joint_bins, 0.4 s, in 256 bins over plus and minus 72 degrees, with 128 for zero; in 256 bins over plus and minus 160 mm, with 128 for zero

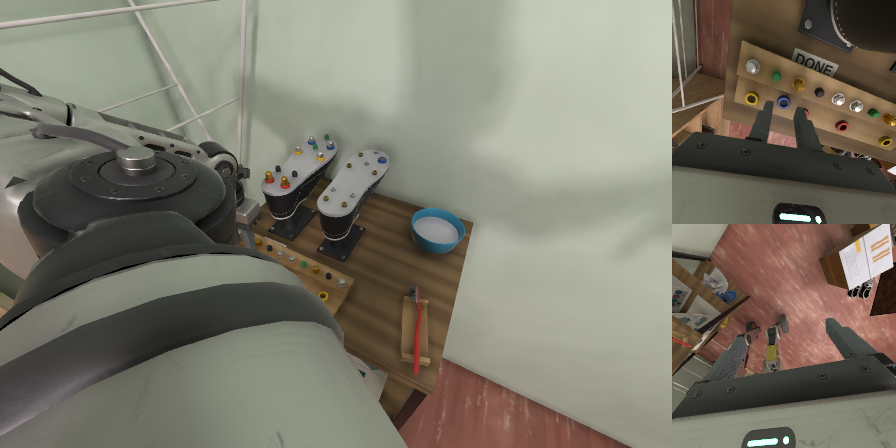R joints -27 136 23 117 -57 63 -140, 379 -270 263, 0 0 -100, 0 -100 0, 110. L joints 75 123 -112 112 -95 54 -155, 130 546 58, 1 0 -100, 59 -81 0, 30. Torso joints 472. Base. Head 58 44. Camera 84 69 529, 38 61 -69, 85 -53 0

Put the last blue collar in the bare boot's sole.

128 128 128 128 128 128 128 255 128 120 117 122 126 117 131 69 128 128 128 128 128 128
